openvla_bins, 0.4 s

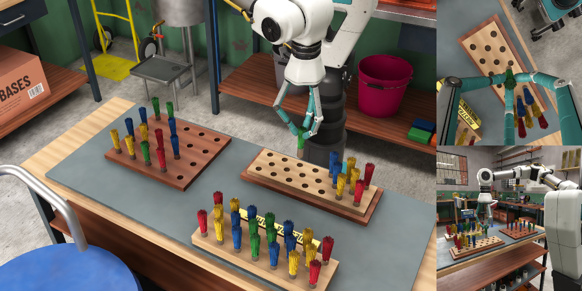R 194 -33 1067, 7 77 64, 100 -3 -8, 14, tips 0 -12 198, 12 8 199, -12 7 199. Base. Camera 1659, -6 -77 -63

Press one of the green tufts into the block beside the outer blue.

142 143 132 128 128 128 18 128 128 128 128 128 128 128 128 128 128 128 128
